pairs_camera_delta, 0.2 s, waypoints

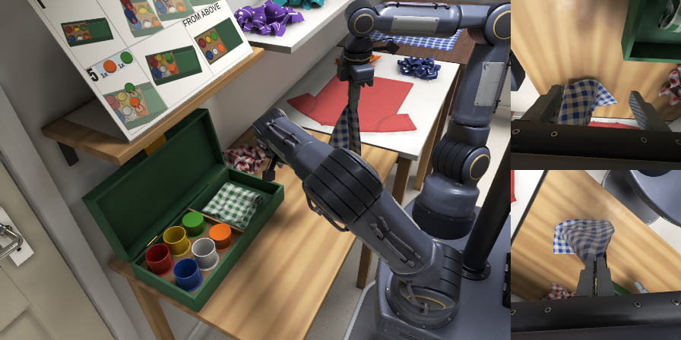R 261 -179 1025, 8 77 63, 19 61 -77, 2. L 112 -3 1039, 34 41 85, -82 -31 48, 91. Base. Camera 802, -8 -77 -64

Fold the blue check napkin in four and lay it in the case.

R: position x=+0 y=+0 z=+0 grip=+2 | L: position x=+0 y=+0 z=+0 | base forward=+0 left=+0 turn_left=+0.0
